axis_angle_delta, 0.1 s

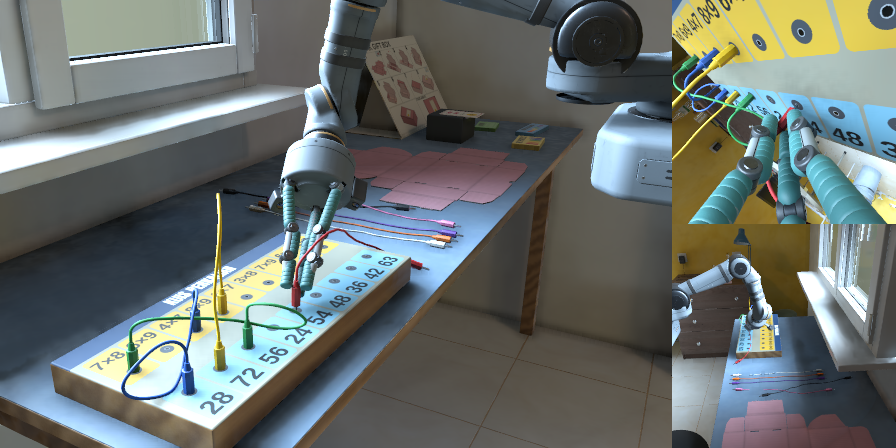R 456 402 75, -26 75 -60, 22 -56 -80, 13. Camera 58 1030 430, 45 -82 -35, -88 -48 0

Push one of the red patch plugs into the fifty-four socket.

position: 0.0 0.0 -0.3; rotation: -0.97 -0.25 -0.09 0.2; gripper: 0.0
